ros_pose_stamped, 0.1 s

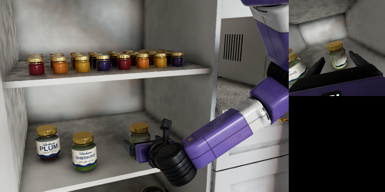R 277 -448 63, -6 -98 -21, -100 6 1, 95. Camera 551 274 412, -35 -90 -25, -93 36 -1
pose: {position: {x: 0.2774, y: -0.4484, z: 0.0634}, orientation: {x: 0.535, y: -0.564, z: 0.429, w: 0.460}}
gripper: {position: 0.0951}

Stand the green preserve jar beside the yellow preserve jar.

pose: {position: {x: 0.2984, y: -0.4138, z: 0.0745}, orientation: {x: 0.536, y: -0.560, z: 0.433, w: 0.461}}
